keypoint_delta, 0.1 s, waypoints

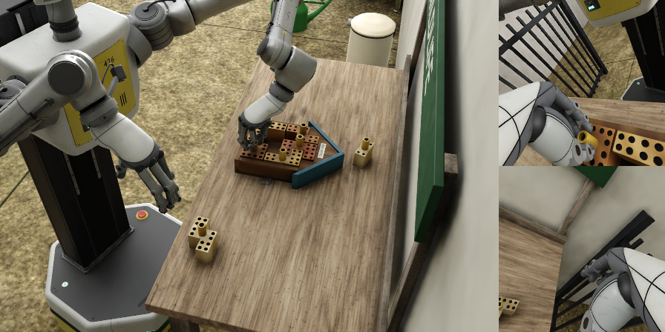R -189 683 656, 0 100 0, 82 0 -58, 104, tips 9 -10 133, 25 112 135, 7 113 135, -11 113 131. L 7 910 1024, -2 100 -1, 85 3 52, 15, tips 16 -33 134, 26 -64 136, 7 -64 135, -11 -40 67. Camera 994, 0 70 72, 100 1 0

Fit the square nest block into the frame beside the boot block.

R499500500501500500501499500 L495470490511500507489500493t499505500i500492499m500493500r500499502
